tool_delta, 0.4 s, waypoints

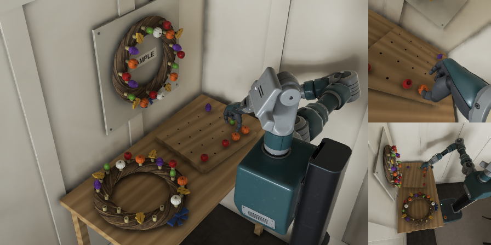R 209 1199 1484, -3 100 1, -59 -3 81, 33, tips 15 14 124, 15 80 125, 7 44 74, -10 40 66, -21 39 60. Base. Camera 1317, 0 62 78, 100 0 0

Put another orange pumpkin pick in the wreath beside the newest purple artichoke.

R474498516500500500501t500500500i500500500m500500500r500500500l500500500 B500500500
